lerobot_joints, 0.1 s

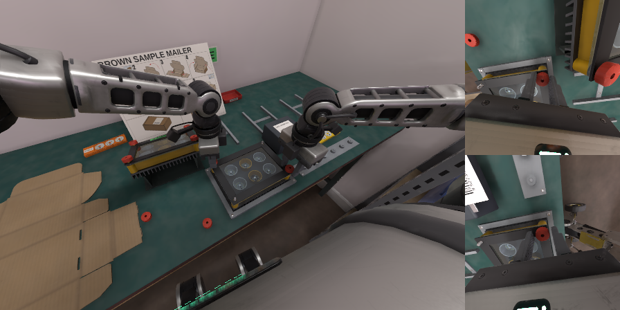R joints 81 82 -96 134 -101 81 -45, 297 -298 73, 0 0 -100, -99 -15 0, 36. L joints 102 -7 -116 78 109 -66 152, 412 -89 76, 0 0 -100, 96 -28 0, 24. Torso joints 350. Base. Head -23 50. Camera 111 -30 459, 59 -25 -77, -39 -92 0
{"right_j1.pos": 81.3, "right_j2.pos": 81.6, "right_j3.pos": -95.7, "right_j4.pos": 133.8, "right_j5.pos": -100.6, "right_j6.pos": 80.6, "right_j7.pos": -45.2, "right_grip.pos": 33, "left_j1.pos": 101.8, "left_j2.pos": -6.9, "left_j3.pos": -116.3, "left_j4.pos": 77.9, "left_j5.pos": 108.7, "left_j6.pos": -66.0, "left_j7.pos": 152.0, "left_grip.pos": 22, "t1.pos": 350.3, "forward.pos": 0.0, "left.pos": 0.0, "turn_left.pos": 0.0, "pan.pos": -22.7, "tilt.pos": 49.9}

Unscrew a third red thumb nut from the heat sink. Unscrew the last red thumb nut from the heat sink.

{"right_j1.pos": 83.4, "right_j2.pos": 81.6, "right_j3.pos": -98.0, "right_j4.pos": 133.9, "right_j5.pos": -100.6, "right_j6.pos": 80.1, "right_j7.pos": -15.6, "right_grip.pos": 33, "left_j1.pos": 101.7, "left_j2.pos": -6.9, "left_j3.pos": -116.3, "left_j4.pos": 77.9, "left_j5.pos": 108.7, "left_j6.pos": -66.0, "left_j7.pos": 152.0, "left_grip.pos": 17, "t1.pos": 350.8, "forward.pos": -0.1, "left.pos": 0.0, "turn_left.pos": 0.0, "pan.pos": -22.6, "tilt.pos": 49.9}
